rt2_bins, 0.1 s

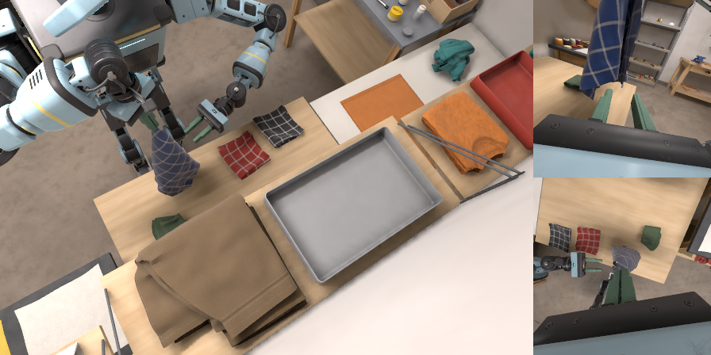R 443 -23 1190, 22 15 -96, 50 -87 -2, 2. L 383 93 921, 24 -96 -12, -97 -24 0, 34. Base. Camera 918 -84 1988, -25 27 -93, 53 84 10

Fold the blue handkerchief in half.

0 128 128 128 128 128 128 255 126 121 127 127 128 129 177 128 128 128
